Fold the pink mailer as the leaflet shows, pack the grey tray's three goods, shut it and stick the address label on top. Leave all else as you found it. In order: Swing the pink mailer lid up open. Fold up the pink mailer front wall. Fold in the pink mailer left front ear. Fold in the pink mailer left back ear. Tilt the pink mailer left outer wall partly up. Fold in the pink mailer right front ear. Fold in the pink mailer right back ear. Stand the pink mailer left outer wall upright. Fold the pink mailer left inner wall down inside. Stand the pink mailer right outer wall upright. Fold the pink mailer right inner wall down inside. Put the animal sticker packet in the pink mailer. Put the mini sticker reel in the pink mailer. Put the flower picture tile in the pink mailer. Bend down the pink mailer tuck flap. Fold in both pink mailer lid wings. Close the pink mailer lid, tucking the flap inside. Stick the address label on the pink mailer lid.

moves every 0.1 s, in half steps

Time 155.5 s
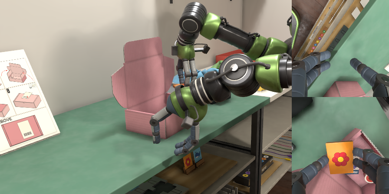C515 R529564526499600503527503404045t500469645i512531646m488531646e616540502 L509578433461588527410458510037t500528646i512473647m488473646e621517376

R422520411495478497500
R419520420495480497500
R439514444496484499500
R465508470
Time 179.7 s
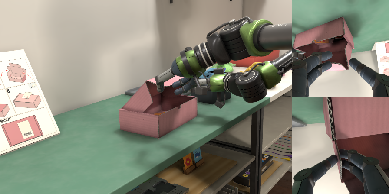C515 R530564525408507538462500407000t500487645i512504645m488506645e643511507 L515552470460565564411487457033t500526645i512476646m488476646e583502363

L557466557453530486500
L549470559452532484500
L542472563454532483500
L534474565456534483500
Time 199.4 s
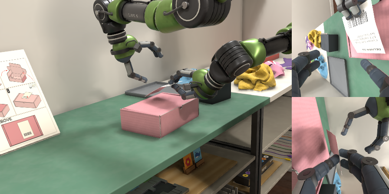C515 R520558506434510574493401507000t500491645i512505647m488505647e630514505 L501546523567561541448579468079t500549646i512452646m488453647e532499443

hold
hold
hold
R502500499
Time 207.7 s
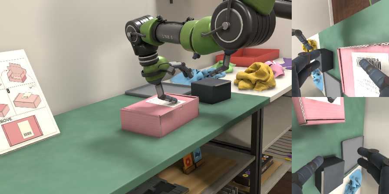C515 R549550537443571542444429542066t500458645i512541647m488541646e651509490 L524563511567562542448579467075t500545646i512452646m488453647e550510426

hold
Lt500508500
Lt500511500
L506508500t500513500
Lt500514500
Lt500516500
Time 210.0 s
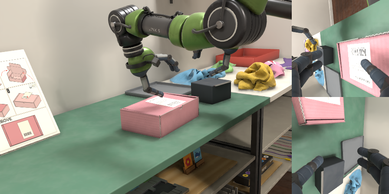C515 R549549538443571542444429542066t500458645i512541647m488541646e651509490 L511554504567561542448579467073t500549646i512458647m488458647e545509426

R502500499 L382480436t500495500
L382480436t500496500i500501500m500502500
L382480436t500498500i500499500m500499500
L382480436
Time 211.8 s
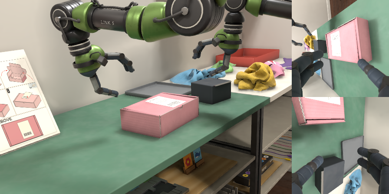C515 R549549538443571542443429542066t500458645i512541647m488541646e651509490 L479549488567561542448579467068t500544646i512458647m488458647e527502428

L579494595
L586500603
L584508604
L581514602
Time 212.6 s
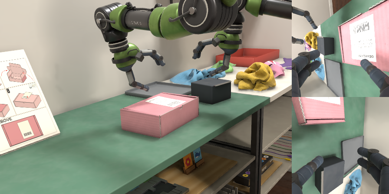C515 R549549538443571542443429542066t500458645i512541647m488541647e651509490 L503553519567561542448579467079t500549646i512453646m488453647e535502439

L536546542
L527554530
L517554518
L508548508
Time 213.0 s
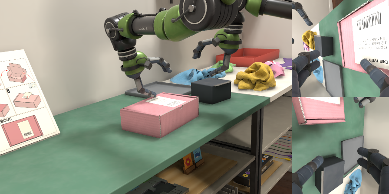C515 R550549538443571542444429542066t500458645i512541647m488541646e651509490 L508561525567561542448579467079t500549646i512453646m488453647e536501442

L504532501
Lt500504500
Lt500509500
Lt500512500
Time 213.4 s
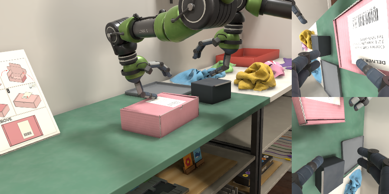C515 R549549537443571542444429542066t500458645i512541647m488541647e651509490 L508564525566562542447578467069t500539645i512453646m488453647e535500443

Lt500514501
Lt500517501
Lt500518500
Lt500520500
Lt500521499
L506510498t500523499
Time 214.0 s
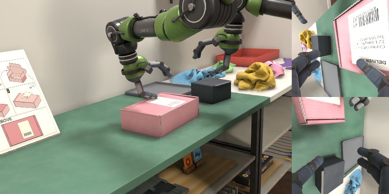C515 R550549537443571542444429542066t500458645i512541647m488541646e651509490 L508564525566562542447578467071t500541645i512453646m488453647e535500443

L506488498t500524498
L505460497t500513500i500503500m500502500
L488450485t500503500i500505500m500505500
L462452467t500496500i500505500
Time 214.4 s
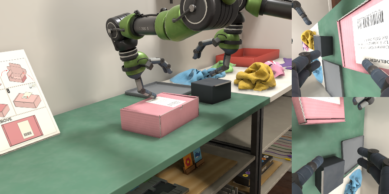C515 R550550538443571542444429543066t500458645i512541647m488541646e651509490 L508560525566562542448578467080t500552645i512455646m488454647e536501442

L436462447t500495500i500504500m500504500
L415472432t500495500
L403476423t500498500i500502500m500502500
L398480420t500493500i500506500m500505500
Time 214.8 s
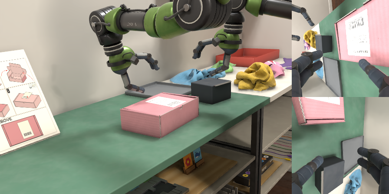C515 R550549538443571542444429542066t500458645i512541647m488541647e651509490 L496554516567561542448579467069t500545646i512458646m488458647e531500439

L397480418t500499500i500501500m500501500
L397480418t500499500i500499500
L397480418
L398480420
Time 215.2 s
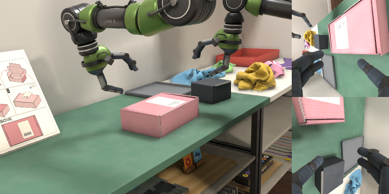C515 R549549538443571542444429542066t500458645i512541647m488541647e651509490 L479551503567561542448579467066t500542646i512460646m488459647e522497436

L423484438
hold
L484496486
hold
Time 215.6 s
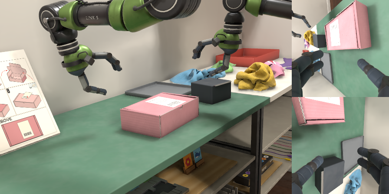C515 R549549537443571542443429542066t500458645i512541647m488541647e651509490 L469550495567561542448579467066t500542646i512459646m488459647e516493435

L502498499
hold
hold
hold
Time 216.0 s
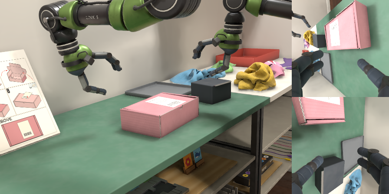C515 R549549538443571542444429542066t500458645i512541647m488541646e651509490 L469549495567561542448579467066t500542646i512459646m488459647e516493435

hold
hold
hold
hold
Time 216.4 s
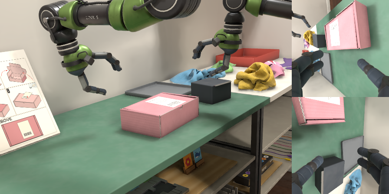C515 R549549538443571542443429542066t500458645i512541647m488541647e651509490 L469549495567561542448579467066t500542646i512459646m488459647e516493435

hold
hold
hold
hold
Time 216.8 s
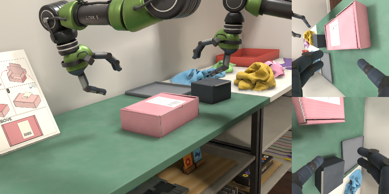C515 R549549538443571542443429542066t500458645i512541647m488541646e651509490 L469549495567561542448579467066t500542646i512459646m488459647e516493435

done
